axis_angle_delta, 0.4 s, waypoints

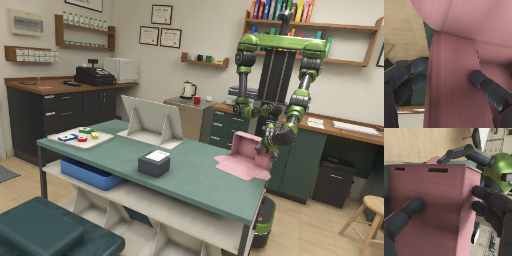R 509 93 993, 84 9 -53, 53 6 85, 67, tips 0 -44 145, 12 39 147, -12 40 147. L 582 105 945, -59 -6 -81, -2 -100 9, 60, tips 0 40 145, 12 -37 146, -12 -37 147. Base. Camera 1919 191 1439, -88 -37 -29, -41 90 12

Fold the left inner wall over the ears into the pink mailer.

right position: 0.1 0.0 -0.1; rotation: -0.66 0.68 0.32 0.1; gripper: 6.8; thumb: 0.0 0.1 0.0; index: 0.0 0.1 0.0; middle: 0.0 0.3 0.0
left position: -2.3 1.1 0.1; rotation: 0.53 0.58 -0.62 8.6; gripper: 4.7; thumb: 0.0 -0.6 0.0; index: 0.0 0.7 0.0; middle: 0.0 0.7 0.0
base: 0.0 0.0 0.0
